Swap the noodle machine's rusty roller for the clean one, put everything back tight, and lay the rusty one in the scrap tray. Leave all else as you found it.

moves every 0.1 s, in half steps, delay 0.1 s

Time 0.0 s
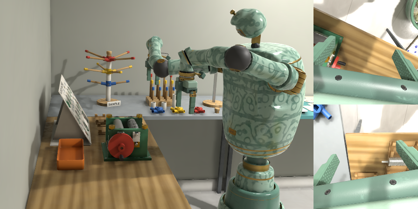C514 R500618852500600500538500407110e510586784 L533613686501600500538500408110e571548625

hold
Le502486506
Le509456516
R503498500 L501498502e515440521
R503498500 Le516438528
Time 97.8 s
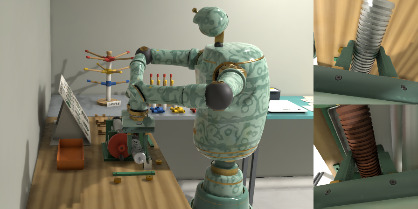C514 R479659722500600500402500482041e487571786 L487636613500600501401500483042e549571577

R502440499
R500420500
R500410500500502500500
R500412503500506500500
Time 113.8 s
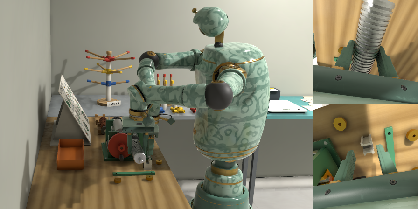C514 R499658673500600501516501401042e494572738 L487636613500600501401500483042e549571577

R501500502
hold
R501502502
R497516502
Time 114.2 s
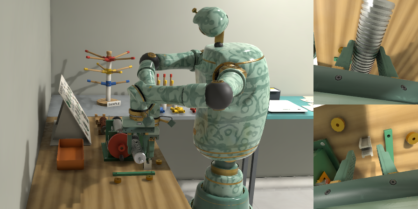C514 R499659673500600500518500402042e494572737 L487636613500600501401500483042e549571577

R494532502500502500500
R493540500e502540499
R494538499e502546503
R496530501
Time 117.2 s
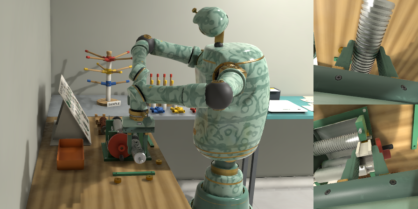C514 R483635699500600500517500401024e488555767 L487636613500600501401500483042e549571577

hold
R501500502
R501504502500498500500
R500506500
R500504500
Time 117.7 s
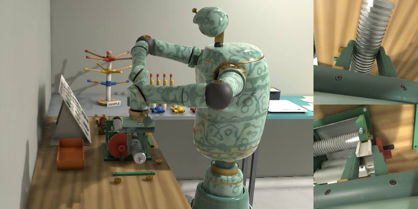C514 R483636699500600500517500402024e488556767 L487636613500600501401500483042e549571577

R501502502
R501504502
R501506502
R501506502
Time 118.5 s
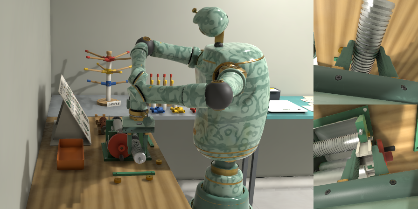C514 R483639699500600500518500402024e487558766 L487636613500600501401500483042e549571577

R503508500
R501510502
R501510502
R501510502
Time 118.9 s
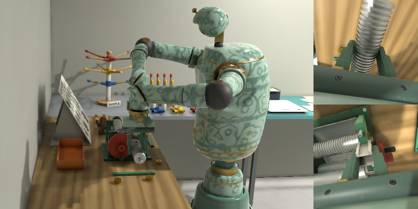C514 R483641699500600500518500402024e487559767 L487636613500600501401500483042e549571577

R503510500
R500510500
R500510500
R501510502
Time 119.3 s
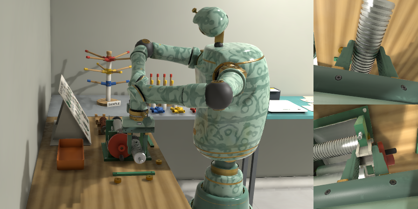C514 R483644699500600500518500402024e487560766 L487636613500600501401500483042e549571577

R501510502
R501510502
R501510502
R501510502
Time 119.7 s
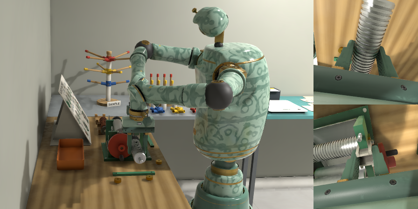C514 R483646699500600500518500402024e487562766 L487636613500600501401500483042e549571577

R503510500
R501510502
R500510500
hold
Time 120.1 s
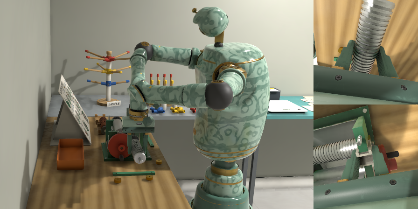C514 R483649699500600500518500402024e487564765 L487636613500600501401500483042e549571577

R501502502500500500518
hold
hold
hold
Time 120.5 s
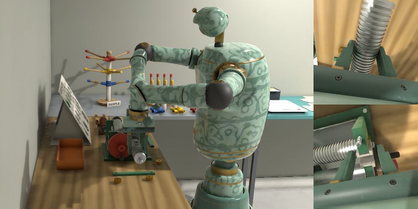C514 R483650699500600500517500402042e486564765 L487636613500600501401500483042e549571577

hold
hold
hold
R503474500
R501452502
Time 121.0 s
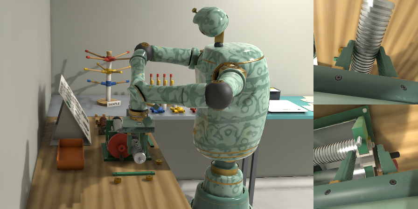C514 R483649700500600500517500402042e486564765 L487636613500600501401500483042e549571577

R501444512
R503448528
R504452556
R506458582
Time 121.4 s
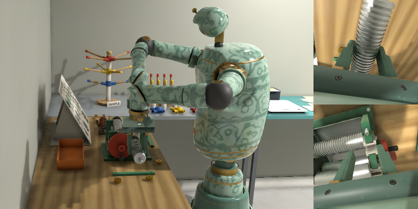C514 R483638703500600500518500402042e487557769 L487636613500600501401500483042e549571577

R508468598
R508476606
R505486608
R505494608
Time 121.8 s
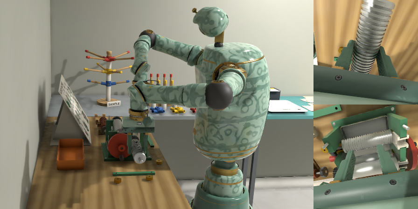C514 R484632724500600499517499402042e491551789 L487636613500600501401500483042e549571577

R506502610
R508510608
R507522607
R506536602
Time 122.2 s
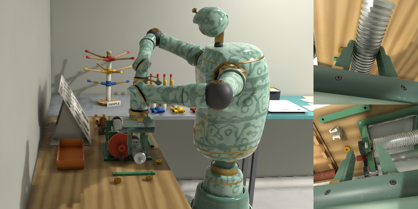C514 R485633746500600499518499402042e499550810 L487636613500600501401500483042e549571577

R504552594
R505566581e537550557
R505582561e522564541
R502588540e508562521
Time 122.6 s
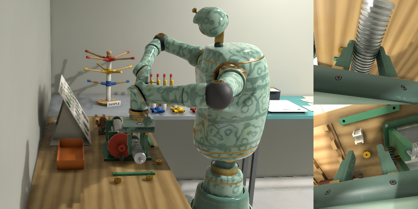C514 R486645765500600499518499402042e508557825 L487636613500600501401500483042e549571577

R501574519e497554502
R502552506e497540502
R503528500e497526500
hold
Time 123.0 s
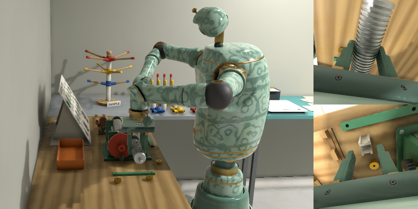C514 R486659768500600500518500402042e509569828 L487636613500600501401500483042e549571577

hold
hold
R498516501
R496534501
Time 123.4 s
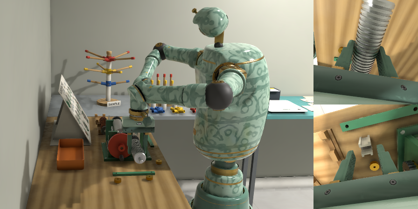C514 R486660768500600500517500402042e509570828 L487636613500600501401500483042e549571577

R497542500
R497538500
R498530501
R498522501
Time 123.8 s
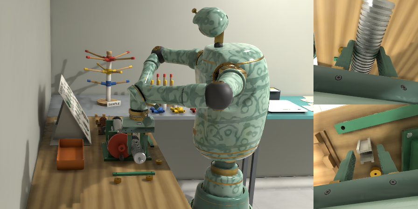C514 R485668768500600500518500402042e507574826 L487636613500600501401500483042e549571577

R500512500
R501504502
hold
R501498502500502500470
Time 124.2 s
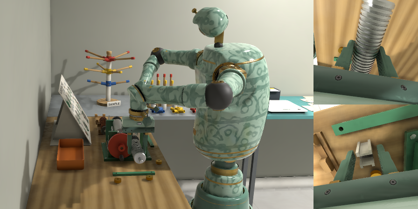C514 R485671768500600500517500402042e506576825 L487636613500600501401500483042e549571577

hold
hold
hold
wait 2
R502486499
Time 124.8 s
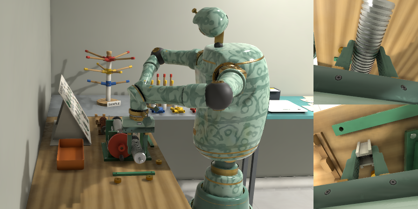C514 R485671768500600500517500401024e506576825 L487636613500600501401500483042e549571577

R502470499
R499452496
R497438490
R493424478
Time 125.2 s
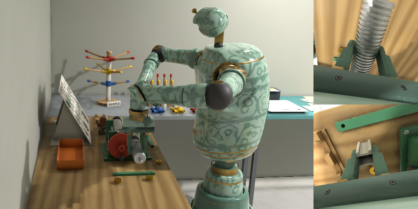C514 R484661767500600500517500401024e507571826 L487636613500600501401500483042e549571577

R490416463
R484414452
R483420443
R480428435
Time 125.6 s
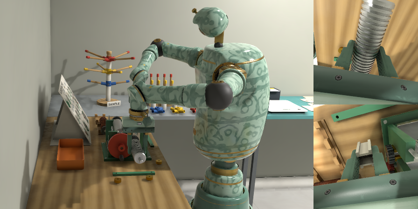C514 R482646759500600500517500401024e505565823 L487636613500600500401500483042e549571577

R477438432
R478454437
R484474447
R490496466498498501500
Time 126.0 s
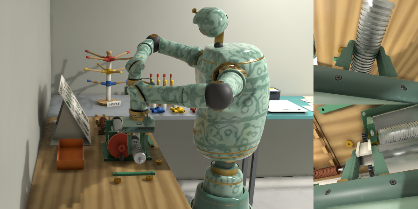C514 R477634745500600500517500401024e498558812 L487636613500600501401500483042e549571577

R494512482
R498512494
hold
hold
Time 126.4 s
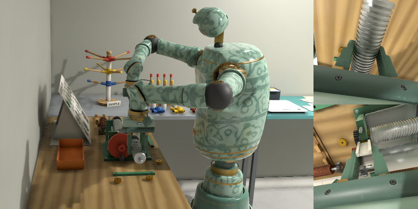C514 R476636742500600500517500402024e495559808 L487636613500600501401500483042e549571577

hold
R501500502
R501504502
R501506502
hold
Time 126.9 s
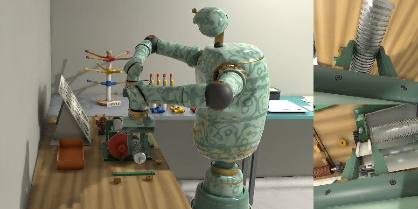C514 R476637742500600500517500402024e496559808 L487636613500600501401500483042e549571577

R501504502
R503506500
R503506500
R501504502
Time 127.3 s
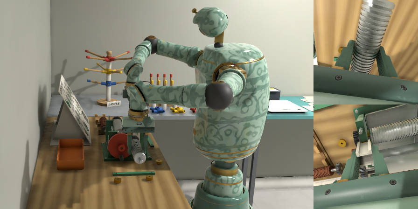C514 R476638742500600500517500402024e495560808 L487636613500600501401500483042e549571577

R500506500
R500506500
R501506502
R501508502
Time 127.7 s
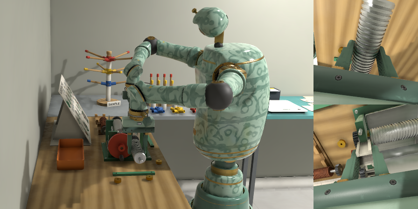C514 R476639742500600500517500402024e495561807 L487636613500600501401500483042e549571577

R503510500
R503510500
R503510500
R501510502
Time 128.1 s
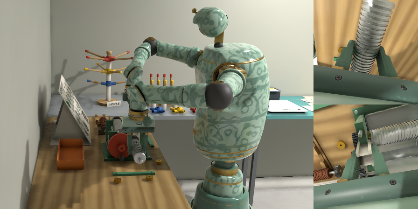C514 R476642742500600500517500402024e495562807 L487636613500600501401500483042e549571577

R500510500
R500510500
R501510502
R501510502
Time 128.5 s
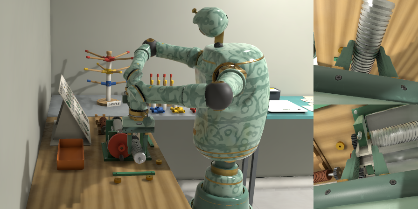C514 R476644742500600500517500402024e494563807 L487636613500600501401500483042e549571577

R501510502
R501510502
R501512502
R503510500
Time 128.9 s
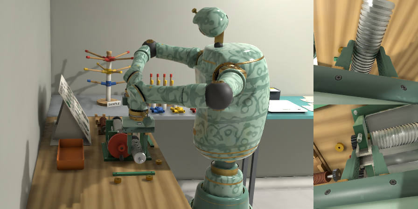C514 R476647742500600500517500402024e494565807 L487636613500600501401500483042e549571577

R502510499
R500510500
R501508502
hold
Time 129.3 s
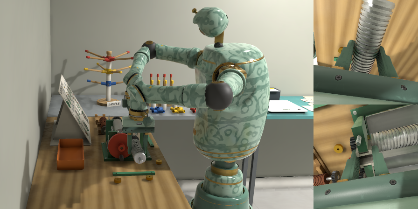C514 R476649742500600500517500402024e494566806 L487636613500600501401500483042e549571577

R501502502500500500518
hold
hold
hold
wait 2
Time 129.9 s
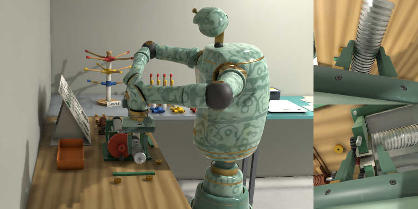C514 R476650742500600500517500402042e494566806 L487636613500600501401500483042e549571577

hold
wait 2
R502472499 L500494527
R501444502 L499496556
R500436510500506500500 L496494582
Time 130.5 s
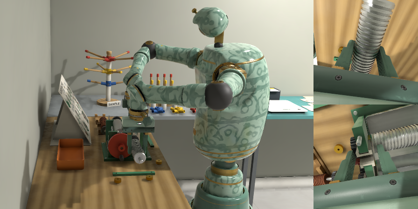C514 R476648741500600500517500402042e494565806 L487636615500600501401500483042e548571577

R498442521500518500490 L495492601
R492454550500542500500 L493490609e425484540
R486468579500566500500 L495490611e423482547
R481482599500582500500 L496488612e424484551
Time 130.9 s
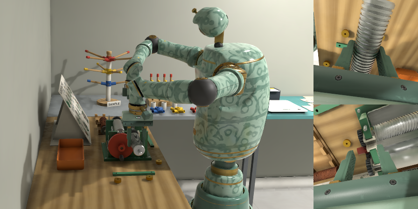C514 R475636747500600500502500400042e498559812 L485636634500600500401500483042e535569583

R479490607500588500500 L496490612e424484559
R479488607500588500500 L493488609
R480484601500586500500 L493486609
R485484581500570500500 L496486610
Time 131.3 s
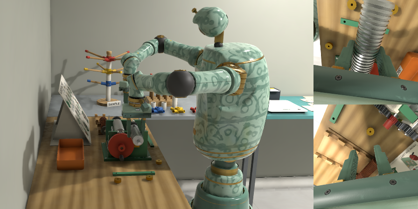C514 R470632768500600499443499418032e509560827 L484635658500600500401500483042e518566596

R490482557500548500500 L495488611
R495488531502524499500 L493488609
R500494510503508500500 L493488609
L493490609
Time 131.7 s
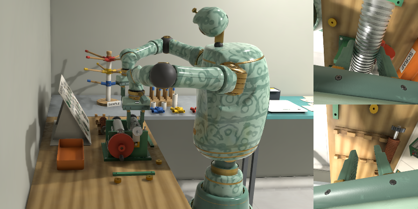C514 R467629781500600499416500445032e516561833 L482633681500600500401500483042e505563614

L493492609
L495494611
L495498608
L494508594
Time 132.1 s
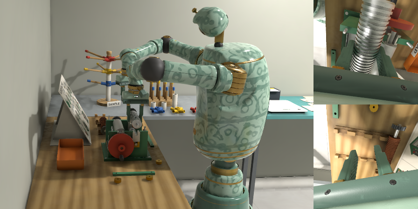C514 R467629781500600500416500446032e516561833 L481633704500600500401500483042e497562636

L496516575
L496522545
L499524518
L500514503
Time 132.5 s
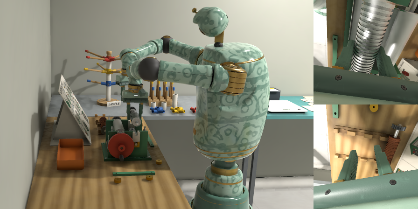C514 R467629781500600500416500446032e516561833 L480637721500600500401500483042e495566652

hold
L499494498
hold
hold
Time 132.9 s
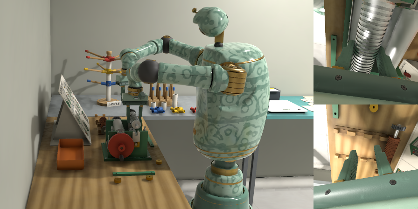C514 R467629781500600500416500446032e516561833 L479639721500600500401500483042e495568652

hold
L502496499
L502498499
L502502499
L500504500
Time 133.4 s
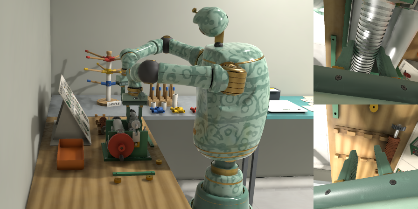C514 R467629781500600500416500446032e516561833 L479640721500600500401500483042e495568652

L501504502
L503504500
L503504500
L502506499
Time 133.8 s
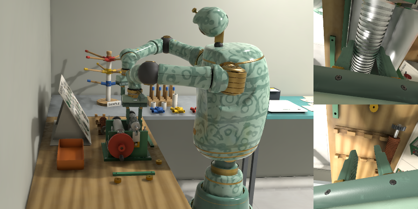C514 R467629781500600500416500446032e516561833 L479642721500600500401500483042e495569653

L502506499
L502506499
L503504500
L503504500
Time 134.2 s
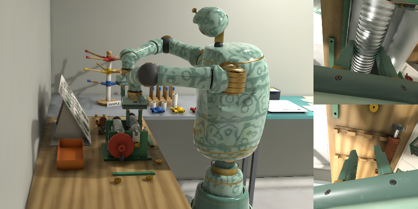C514 R467629781500600500416500446032e516561833 L479644721500600500401500483042e495571653

L502504499
L500504500
L500504500
L503506500
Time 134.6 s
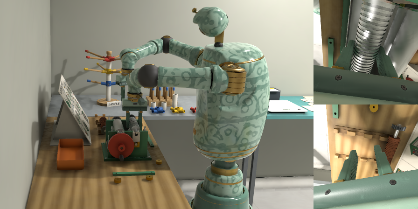C514 R467629781500600500416500446032e516561833 L479646721500600500401500483042e495572653

L503506500
L502504499
L500500500
L502500499
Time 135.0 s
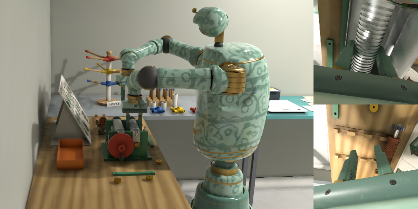C514 R467629781500600500416500446032e516561833 L479648721500600500401500483042e495574653

L502504499500500500510
L502504499500500500509
hold
hold
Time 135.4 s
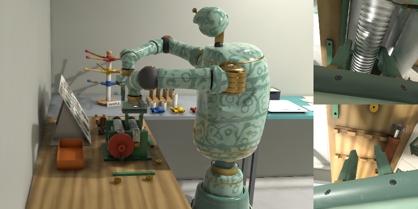C514 R468629781500600500416500446032e516561833 L479649721500600500401500483052e495574653

hold
hold
R506504495500502500500 L500474500
R510510490500504500500 L500450500
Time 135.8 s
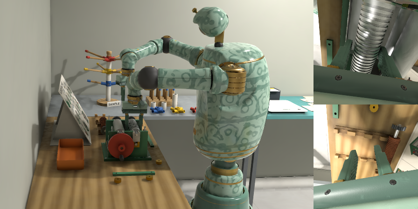C514 R468629781500600500416500446032e516561833 L479649721500600500401500483051e495574653

R517516485500506500500 L500440497500502500500
R521522482500506500500 L502446489500506500482
R526526478500508500500 L501458464500522500500
R528528474500508500500 L499470438500540500500
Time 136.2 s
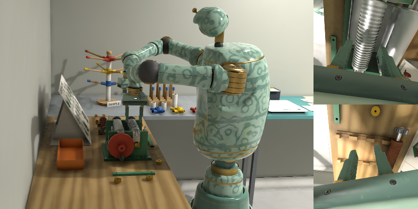C514 R471633779500600500414500449032e515562833 L479638720500600500401500485049e495567651

R530532473500510500500 L499484414500558500500
R530532473500510500500 L498494400498568501500
R531534472499510498500 L496502394497572500500
R530534473500510500500 L497508391497572500500
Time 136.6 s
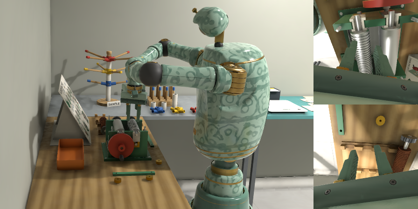C514 R477640773500600500411500455032e514566832 L479634704499600501403499524033e497568634

R531534475498510501500 L498514392497572500500
R531532475498510501500e488510491 L498518392498572501500
R530532473500510500500e484514485 L497520395500572500500
R530532473500510500500e484518485 L497526395499572498500
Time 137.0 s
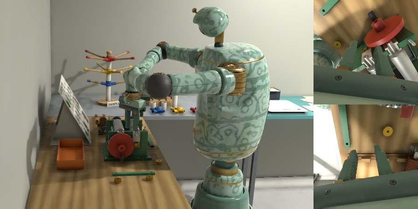C514 R483647768500600500408500462032e511569830 L478636681499600500428499570033e504575614

R530534473500510500500 L496534401497568500500
R531534475500510500500 L498542410498562501500
R529532476499510498500 L499542434498546501500
R528530477499510498500 L500548460498528501500
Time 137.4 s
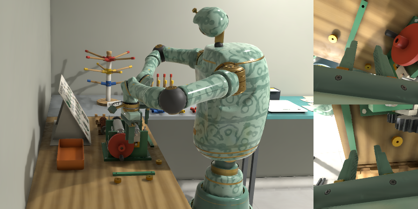C514 R489654762500600500405500469032e508573827 L478643660500600501470499595033e516583599

R521526482500508500500 L500562483498514501500
R518522484500506500500 L501576494500504500500
R516514488500504500500 L500570500
R511510492 L500552500
